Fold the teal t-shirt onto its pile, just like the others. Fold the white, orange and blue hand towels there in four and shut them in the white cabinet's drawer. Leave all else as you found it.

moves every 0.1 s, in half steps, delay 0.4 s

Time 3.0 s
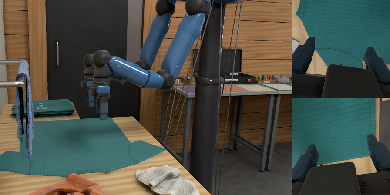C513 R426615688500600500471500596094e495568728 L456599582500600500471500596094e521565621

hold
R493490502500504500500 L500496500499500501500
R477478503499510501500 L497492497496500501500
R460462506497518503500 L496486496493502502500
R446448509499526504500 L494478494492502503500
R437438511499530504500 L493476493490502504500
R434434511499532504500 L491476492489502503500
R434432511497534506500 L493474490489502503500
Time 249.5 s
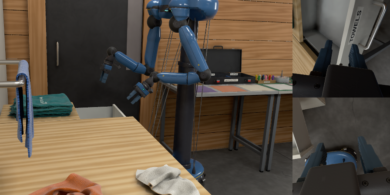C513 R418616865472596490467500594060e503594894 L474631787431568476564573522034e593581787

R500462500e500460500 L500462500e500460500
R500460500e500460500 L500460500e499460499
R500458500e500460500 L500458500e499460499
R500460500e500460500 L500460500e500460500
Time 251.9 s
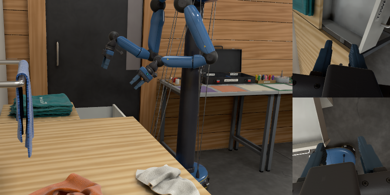C513 R425590844472596490467500594060e511565874 L481605766431568476564573522034e599553766

B503557499
B503558500
B504559500
B504559500
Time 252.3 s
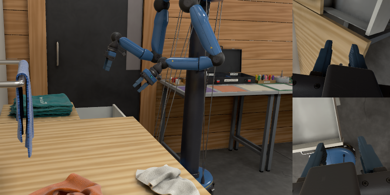C513 R431590822472595490467500594060e517565851 L487605743431568476564573522034e605553743

B503558500
B503556500
B503555500
B503552500
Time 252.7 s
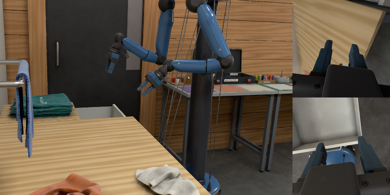C513 R438590797472595490467500594060e524565826 L494605718431568476564573522034e613553718

B503549500
B503545500
B503541500
B502535500
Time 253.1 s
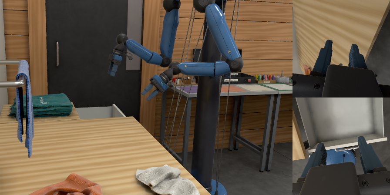C513 R445590773472595490467500594060e531565802 L501605694431568476564573522034e620553694

B502530500
B501525500
B501519500
B501513500
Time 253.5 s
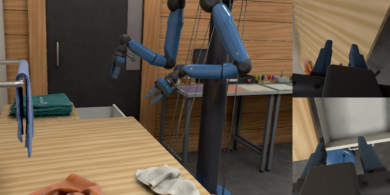C513 R450590755472596491467499594060e536565784 L506605676431568476564573522034e625553676

B500507500
B500503500
B502506500
B504513500
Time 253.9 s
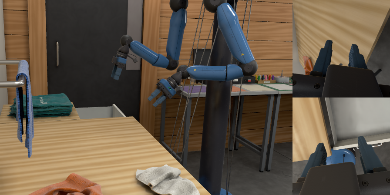C513 R453589746472595491467499594060e538565776 L509605667431568476564573522034e627553668

B506521500
B507528500
B509535500
B511541500
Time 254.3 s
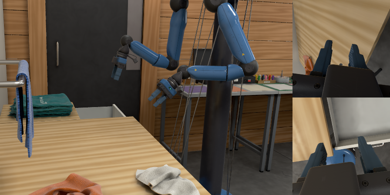C513 R453590745472595490467500594060e539565774 L509605666431568476564573522034e627553666

B512545500
B513549500
B514554500
B516558500
